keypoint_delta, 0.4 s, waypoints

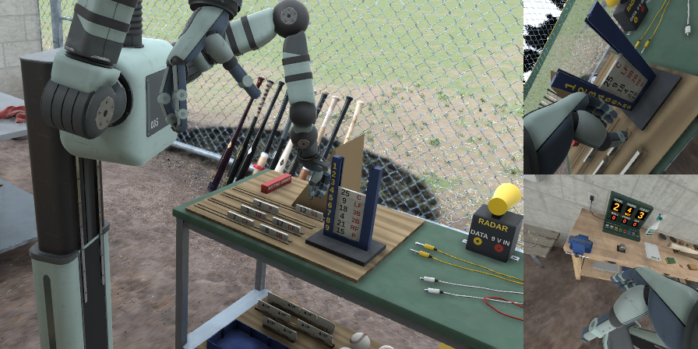R -42 166 626, 44 88 -18, -84 34 -43, 81, tips 13 -10 103, 18 89 104, 3 90 105, -11 90 102. L 186 586 1349, -11 99 -5, -67 -11 -73, 26, tips 13 -20 104, 17 -58 105, 3 -58 105, -11 -58 102. Base. Camera 766, 2 37 93, 100 -7 0

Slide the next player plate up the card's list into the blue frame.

R500500501501499500501499500 L422558609498499497499499508t500501500i499499500m500500500r500500500 B500500500
